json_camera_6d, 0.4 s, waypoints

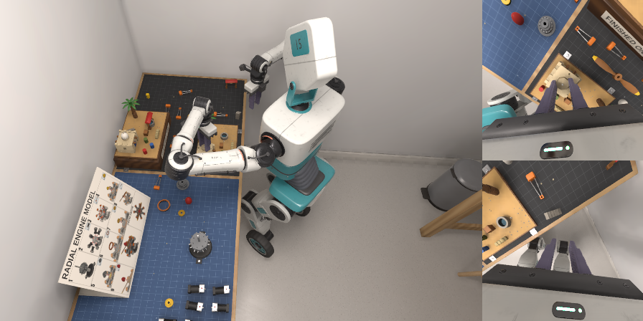R 67 -288 1586, -4 52 85, 68 -61 41, 34. L -168 -67 1439, -5 58 81, -69 -61 40, 30. Base. Camera 1314, 4 -52 -85
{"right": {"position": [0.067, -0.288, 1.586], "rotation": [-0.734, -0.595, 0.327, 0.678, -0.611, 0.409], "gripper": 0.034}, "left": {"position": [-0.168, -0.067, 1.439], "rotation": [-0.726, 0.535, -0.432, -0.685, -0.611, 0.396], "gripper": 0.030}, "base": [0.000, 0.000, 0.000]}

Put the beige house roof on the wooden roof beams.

{"right": {"position": [0.067, -0.288, 1.586], "rotation": [-0.734, -0.595, 0.327, 0.678, -0.610, 0.410], "gripper": 0.034}, "left": {"position": [-0.165, -0.063, 1.449], "rotation": [-0.732, 0.534, -0.424, -0.680, -0.614, 0.401], "gripper": 0.022}, "base": [0.000, 0.000, 0.000]}
